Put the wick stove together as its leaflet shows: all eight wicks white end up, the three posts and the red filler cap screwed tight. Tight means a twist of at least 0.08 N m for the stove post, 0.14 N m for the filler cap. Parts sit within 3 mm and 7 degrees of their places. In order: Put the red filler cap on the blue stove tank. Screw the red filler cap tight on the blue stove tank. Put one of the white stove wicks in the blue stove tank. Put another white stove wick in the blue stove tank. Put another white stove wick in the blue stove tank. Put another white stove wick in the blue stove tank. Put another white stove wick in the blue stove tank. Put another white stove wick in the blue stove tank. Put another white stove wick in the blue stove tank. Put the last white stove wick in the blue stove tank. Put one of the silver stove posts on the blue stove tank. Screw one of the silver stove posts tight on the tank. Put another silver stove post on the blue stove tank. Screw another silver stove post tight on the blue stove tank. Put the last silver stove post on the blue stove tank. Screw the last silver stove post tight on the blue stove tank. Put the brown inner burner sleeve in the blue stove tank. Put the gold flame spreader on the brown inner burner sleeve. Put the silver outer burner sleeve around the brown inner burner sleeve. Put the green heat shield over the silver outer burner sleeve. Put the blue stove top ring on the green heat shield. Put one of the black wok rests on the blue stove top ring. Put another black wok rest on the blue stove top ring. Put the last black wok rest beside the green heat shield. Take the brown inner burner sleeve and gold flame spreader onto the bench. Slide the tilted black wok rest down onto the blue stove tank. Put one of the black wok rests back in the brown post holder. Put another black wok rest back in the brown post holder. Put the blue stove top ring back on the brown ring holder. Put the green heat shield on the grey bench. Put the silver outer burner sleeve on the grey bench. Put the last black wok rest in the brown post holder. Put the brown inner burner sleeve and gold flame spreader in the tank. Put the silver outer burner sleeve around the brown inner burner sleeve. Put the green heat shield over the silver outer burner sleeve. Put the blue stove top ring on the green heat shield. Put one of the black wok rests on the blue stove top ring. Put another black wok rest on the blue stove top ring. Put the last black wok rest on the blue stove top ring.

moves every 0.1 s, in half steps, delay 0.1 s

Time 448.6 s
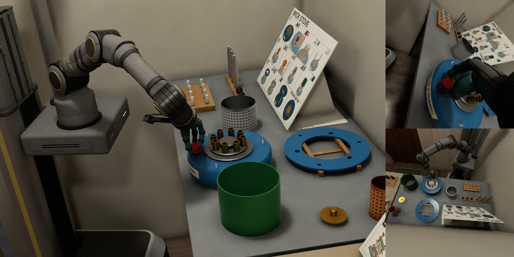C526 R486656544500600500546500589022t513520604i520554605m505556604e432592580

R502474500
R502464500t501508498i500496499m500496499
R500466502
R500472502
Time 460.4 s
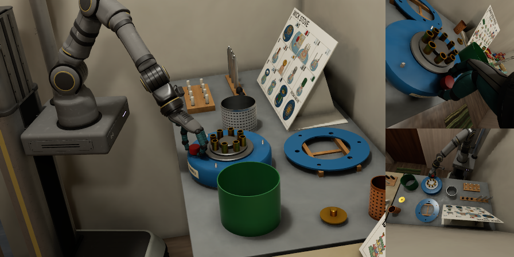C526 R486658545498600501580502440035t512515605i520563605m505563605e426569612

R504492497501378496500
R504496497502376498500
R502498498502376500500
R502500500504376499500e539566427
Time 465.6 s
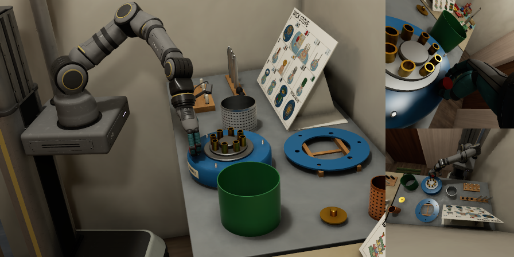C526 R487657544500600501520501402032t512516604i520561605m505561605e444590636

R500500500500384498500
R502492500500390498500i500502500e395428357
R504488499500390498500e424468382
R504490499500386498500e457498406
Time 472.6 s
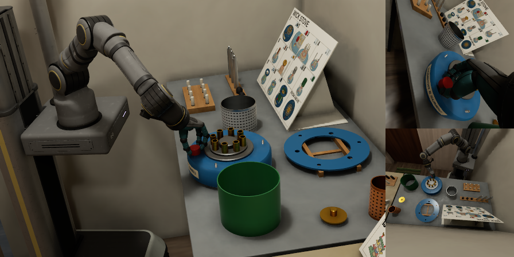C526 R487657544500600500580500560023t512521604i520557605m505557605e426581585

R500498500500622500500t502512497i499494498m500495498
R500500500500624500500t502514496m500494498
R500500500500624502500t502516496i499493498m500493498
R500500500498618502500t503517495i499492498m500492497
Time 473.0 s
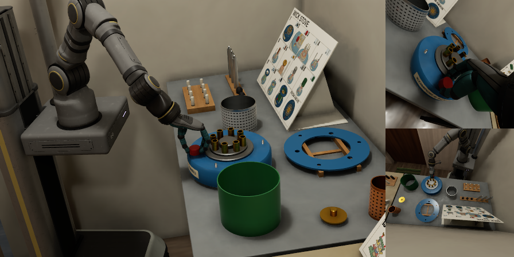C526 R487658544500600501599500490023t512521604i520557605m505557605e420570597

R500502500498610502500
R500504500498606500500e581534625
R500502498498612500500i498491497
R502498500498618502500
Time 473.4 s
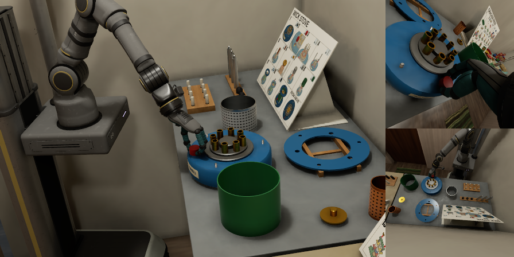C526 R486658544500600502569501428022t513523604i521557605m505557605e426569613

R504496499496622503500
R504496499496622503500
R504496499496622503500
R502498498498624502500
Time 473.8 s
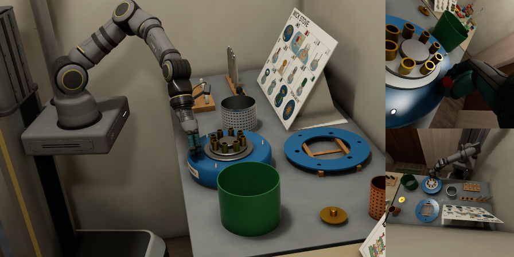C526 R487658544501600502504502400022t513522604i520557605m505556605e445591636

R502498498499624504500
R500498498499612504500
R500498498499574504500
hold
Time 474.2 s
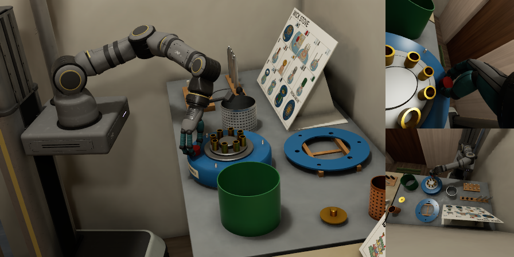C526 R487658544501600500435501424022t512522604i520557605m505557605e453608628

hold
hold
Rt503515496i499493498m500493497
R498498498500492500500t501507499i499497500m500497499
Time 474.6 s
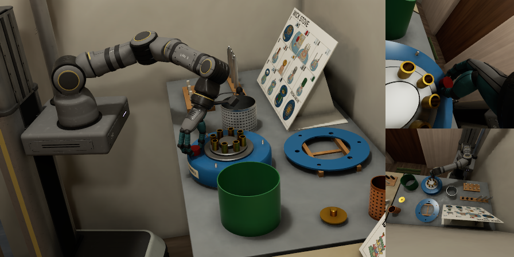C526 R487658544500600500425500434022t512522604i520557605m505557605e454610624

R500498498500456500500t500499500i500501500m500501500
R500498498500416500500e480464573
R500498500500388500500t500499500i500502500m500502500
R498498500500380500500t500499500i500503500m500502500
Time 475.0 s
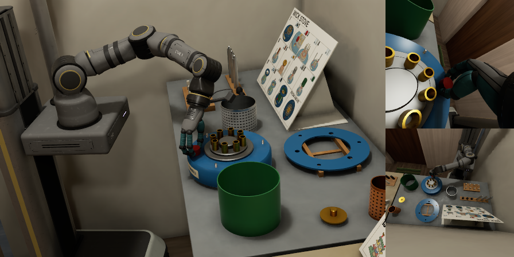C526 R487658544501600500448500414026t512519604i520558605m505558605e453607629

R498498500500378500500t499497500i500504500m500504500
R498502500500376500500t499497499i500502500
R498504500500378500500
R498504500500380500500t500499500
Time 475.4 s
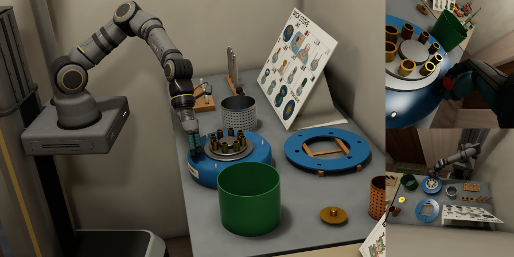C526 R487658544500600501520501402032t511516604i520561605m505562605e444589635

R500498500500386500500t501499500i500501500m500501500e386394353
R502494502500392498500t501500501
R504492499500394498500i500502501
R504492497499388496500e453496403
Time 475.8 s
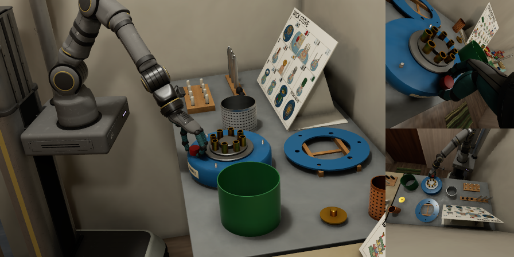C526 R486659545499600501578501437034t512516604i520562605m505562605e425569612

R504492497501382496500e484518418
R504496499502376498500
R504498499502376498500i501502500
R502500502502376500500
